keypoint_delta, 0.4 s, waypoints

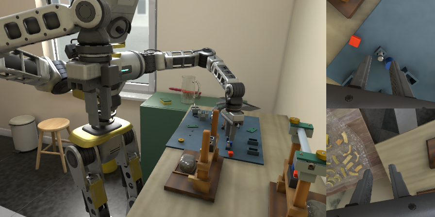R -133 190 463, 0 100 0, 44 0 90, 29. L 300 456 913, 0 100 1, -18 -1 98, 33. Base. Camera 532, 1 34 94, 100 -2 0

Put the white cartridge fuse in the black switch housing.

R500500500 L501528500499499500499499500
